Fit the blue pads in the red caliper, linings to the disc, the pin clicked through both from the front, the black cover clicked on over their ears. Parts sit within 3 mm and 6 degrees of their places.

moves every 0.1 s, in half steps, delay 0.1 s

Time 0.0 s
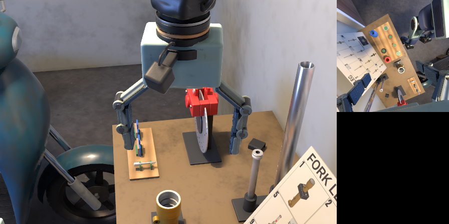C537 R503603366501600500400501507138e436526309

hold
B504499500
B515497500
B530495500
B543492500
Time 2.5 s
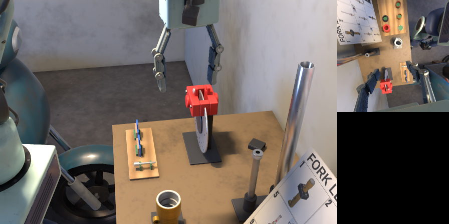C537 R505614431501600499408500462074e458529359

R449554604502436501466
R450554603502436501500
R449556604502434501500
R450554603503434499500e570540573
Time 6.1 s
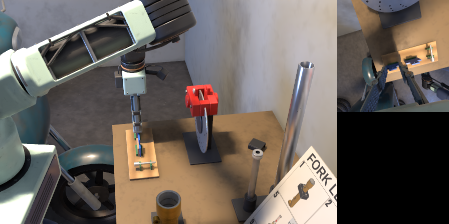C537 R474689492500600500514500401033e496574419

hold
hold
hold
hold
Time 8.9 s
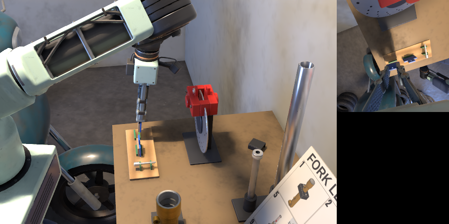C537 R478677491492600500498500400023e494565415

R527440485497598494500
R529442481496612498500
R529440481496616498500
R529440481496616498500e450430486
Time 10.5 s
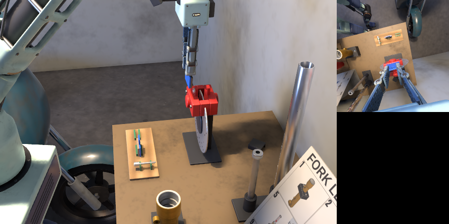C537 R514635480499600500485500599023e477537405

R525502505
R512502502
hold
hold
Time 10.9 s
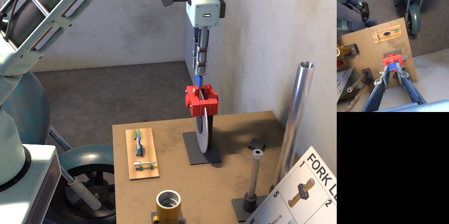C537 R518635480500600500486500599023e479539406

hold
R500498500500502500500
hold
hold
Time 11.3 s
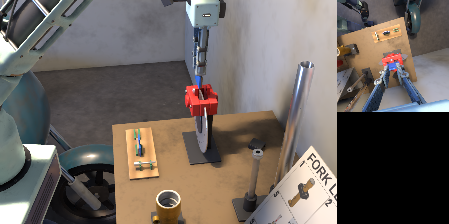C537 R518635480500600500487500599023e478539406

hold
R501510498499500497500
R503520499500500496500e509508496
R503526499500502496500e516514491
R501528498
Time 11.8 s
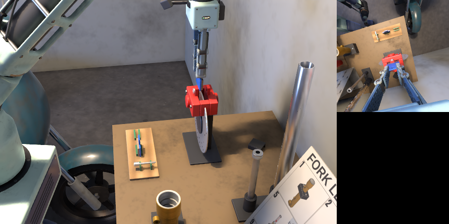C537 R518638480502600500487500599023e480541405

R499526497
R498524499
R500522500
R500524500
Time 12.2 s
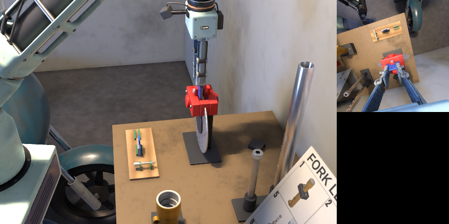C537 R518644480502600500487500599023e482543405

R500528500
R500532500
R500528500
R500516500501500498515
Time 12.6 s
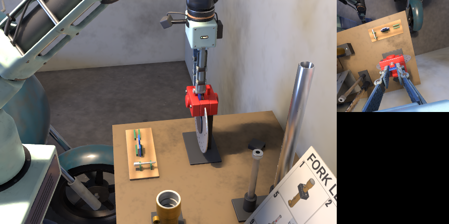C537 R518650480502600500487501599023e484545406

R500506500501500498513
R500502500
hold
hold
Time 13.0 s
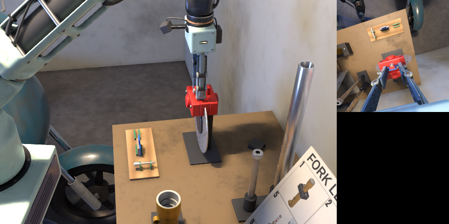C537 R518652480503600500487500599036e484545406

hold
R500488500
R500474500
R494458499
R480452498499500502504
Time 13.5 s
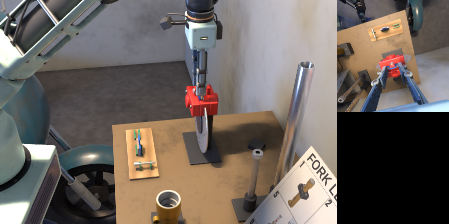C537 R517646480503600500487500599036e482543405

R455470494
R428494490
R405512486499500502500
R388524484
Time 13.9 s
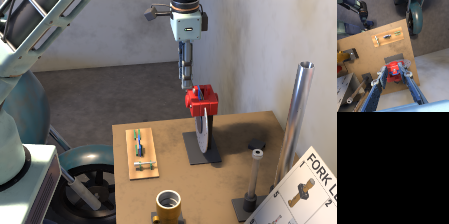C537 R503644478502600500487500599036e476536403

R394542485501500503500
R407560487
R428574490
R447582493498500504500e512518536
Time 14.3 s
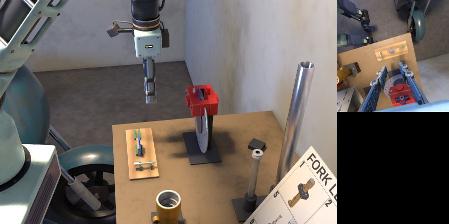C537 R482656475501600500487500599040e472533405

R468588496e523532540
R483588498e544548529
R492576498e552558513
R496562498e544550508
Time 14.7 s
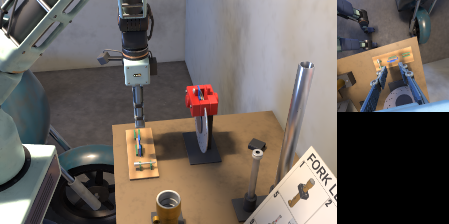C537 R477675474500600499487501599040e481543412

R500540500e527534506
R500524500e517520502
R500512500e509510500
hold
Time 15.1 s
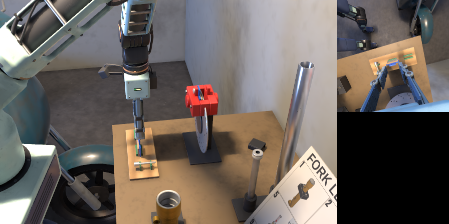C537 R477681474500600500487500599040e485548413

hold
hold
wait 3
R500508500
R500518500
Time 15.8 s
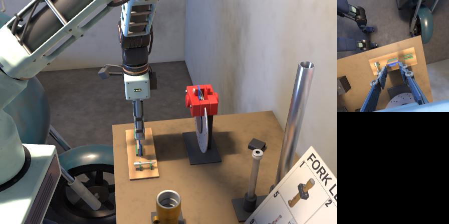C537 R477681474500600500487500599040e485549413

R498528499500498500500e516524504
R497532501e523534499
R498526499e518528501
R498516499
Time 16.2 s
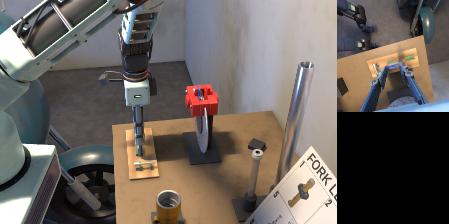C537 R477687474499600499486500599040e489555414

R500508500501500498500
hold
hold
R500500500500498500460
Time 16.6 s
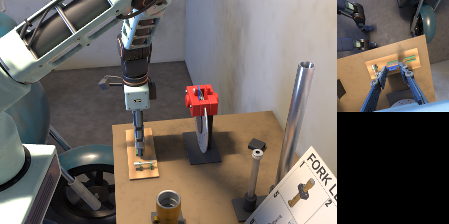C537 R477689474500600500486500599040e489555415

hold
hold
hold
hold
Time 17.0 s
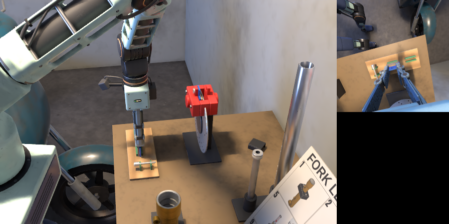C537 R477689474500600500485500599023e489555415

hold
hold
hold
R498496512488500498500
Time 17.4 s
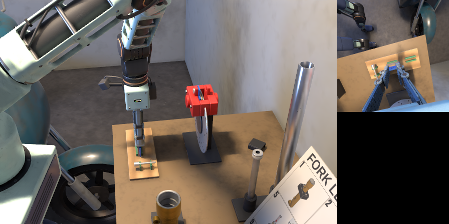C537 R477689474500600500485500599023e489555415

R495492525474500497500
R495492529468500496500e495540571
R493492528471500495500e497546563
R494492527473500494500e490544563
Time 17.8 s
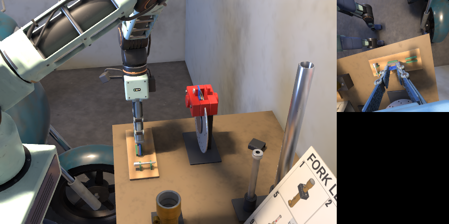C537 R476688478503597476486524596023e488563428

R495494522477500496500
R499492506497500501500
R502490488519500506500
R507490479533500511500
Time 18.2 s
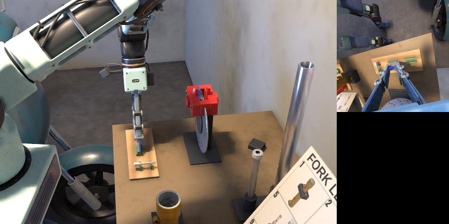C537 R476688479503596472486528595023e488565430

R508490477531502515500
R510492478529502518500
R512492479527502522500
R514492487514502524500
